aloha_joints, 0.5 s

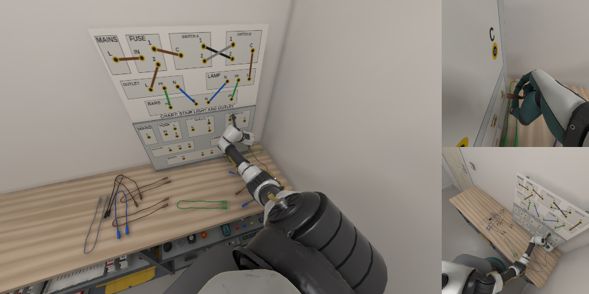R joints 24 32 61 -18 -79 128, 464 -651 149, 43 -33 -84, -60 -80 1, 0, tips 15 35 106, 20 55 108, 7 45 62, -10 43 56, -22 42 51. Torso joints 462. Base. Head -43 43. Camera 51 -63 750, 53 -50 -68, -68 -73 0
[0.427, 0.564, 1.059, -0.322, -1.375, 2.232, 0.00, 0.015, 0.035, 0.106, 0.020, 0.055, 0.108, 0.007, 0.045, 0.062, -0.010, 0.043, 0.056, -0.022, 0.042, 0.051, 0.462, 0.000, 0.000, 0.000, -0.753, 0.748]

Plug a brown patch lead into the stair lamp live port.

[0.452, 0.561, 1.034, -0.330, -1.367, 2.224, 0.00, 0.019, 0.050, 0.098, 0.021, 0.041, 0.099, 0.007, 0.045, 0.063, -0.010, 0.043, 0.056, -0.021, 0.042, 0.051, 0.462, 0.000, 0.000, 0.000, -0.755, 0.748]
